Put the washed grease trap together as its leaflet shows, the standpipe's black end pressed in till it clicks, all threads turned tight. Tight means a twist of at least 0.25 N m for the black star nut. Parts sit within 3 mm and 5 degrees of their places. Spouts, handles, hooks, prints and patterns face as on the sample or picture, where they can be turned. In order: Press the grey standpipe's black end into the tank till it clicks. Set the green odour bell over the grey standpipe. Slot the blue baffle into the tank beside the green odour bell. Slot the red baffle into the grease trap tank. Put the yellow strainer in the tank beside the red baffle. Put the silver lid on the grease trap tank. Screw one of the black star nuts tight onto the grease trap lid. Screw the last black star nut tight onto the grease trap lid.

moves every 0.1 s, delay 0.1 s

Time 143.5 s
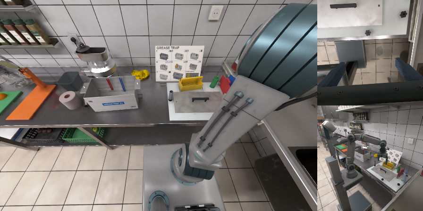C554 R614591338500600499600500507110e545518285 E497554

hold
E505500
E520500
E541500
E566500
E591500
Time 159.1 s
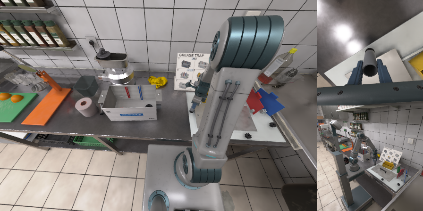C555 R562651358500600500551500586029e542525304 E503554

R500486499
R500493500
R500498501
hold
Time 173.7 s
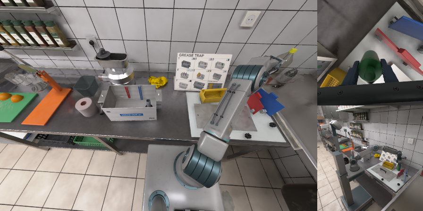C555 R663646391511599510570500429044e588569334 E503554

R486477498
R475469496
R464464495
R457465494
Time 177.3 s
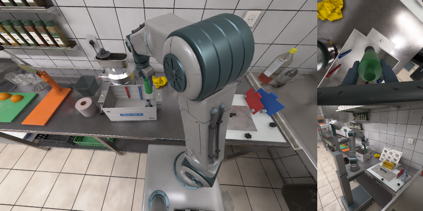C555 R484610366512599509566499425044e515522287 E503554

R497531499
R500519499
R501509499
hold
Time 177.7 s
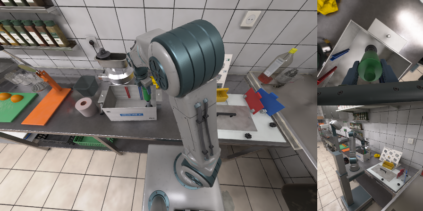C555 R482625366511599509566500425044e510525290 E503554

hold
hold
hold
R500505500
R501511500501499499500
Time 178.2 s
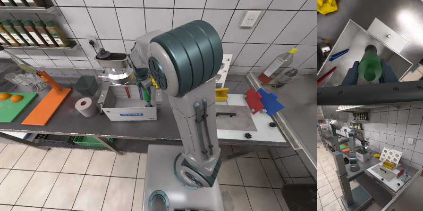C555 R482625366511599510566500425044e510525291 E503554

R501516500
R500518500
R500516500
R500513500
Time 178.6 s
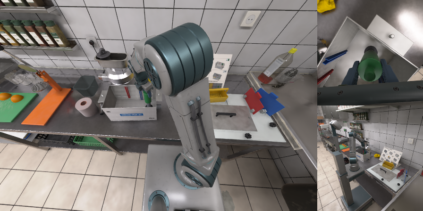C555 R482633366512599510567500426044e508526292 E503554

R501507500
hold
hold
hold
R500504500
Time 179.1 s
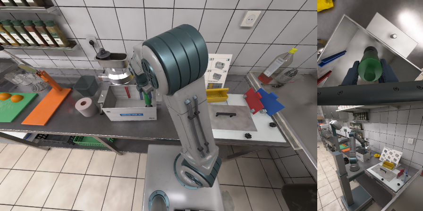C555 R482635366512599510567500426044e507527294 E503554

R500511500
R500521500
R500527500
R500526500
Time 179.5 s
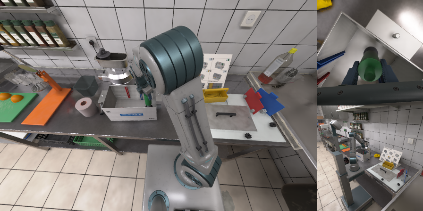C555 R482640366512599511567500426044e505529296 E503554

R499520500
R500514500
R500510500
R500505500
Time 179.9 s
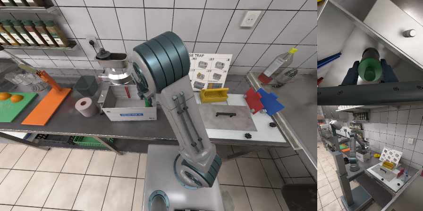C555 R482649366512599511567500426044e501532299 E503554

R500501499500500500516
hold
R501500500
hold
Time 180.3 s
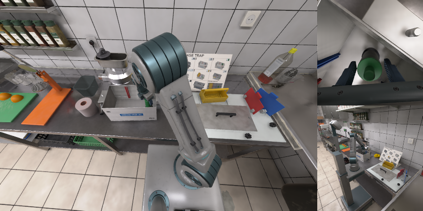C555 R482651366512599510567500426060e501532300 E503554

hold
hold
R500494500
R500486500
R500474500
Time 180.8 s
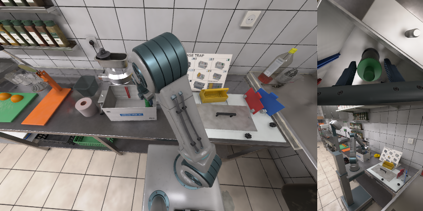C555 R482650366512599511567500426060e501532299 E503554

R501464500
R505455500
R512453500500501500500
R526457500501502499500
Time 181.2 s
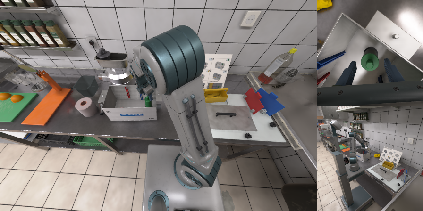C555 R483635366512599511567500426060e507527294 E503554

R538464501501502499500
R546472501501503498500
R551479502501503498500
R553484501501503498500
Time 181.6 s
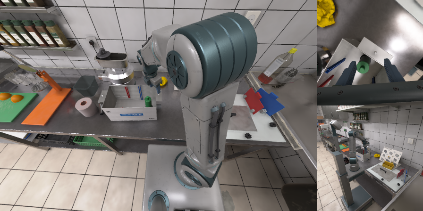C555 R497619367514598512564500423060e519521286 E503554

R554487501501503498500
R554490501501503498500
R554492501501503498500
R555494501501504498500
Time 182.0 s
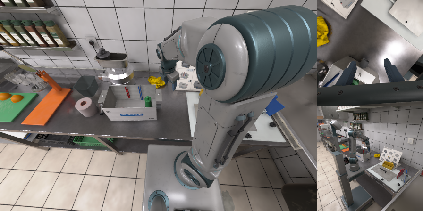C555 R520613367516598513561500421060e529518281 E503554

R556495501501503497500
R556496501501503497500
R555497501502503498503
R555498501502503498500
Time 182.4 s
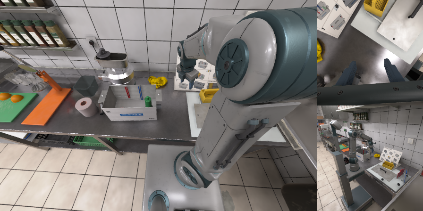C555 R544611368520597513557499418060e535517279 E503554

R556499501501503498500
R555500502501503497500
R555501501501503497504e499502513
R555502501501504498500
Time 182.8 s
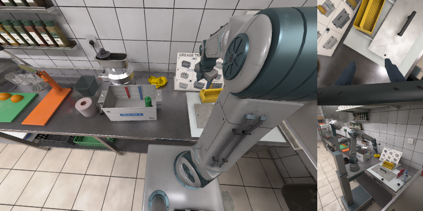C555 R568610368523596514554500416063e537518281 E503554

R555502501501503498503
R556502501501503498500
R556503500501503498500
R555504501502503497500
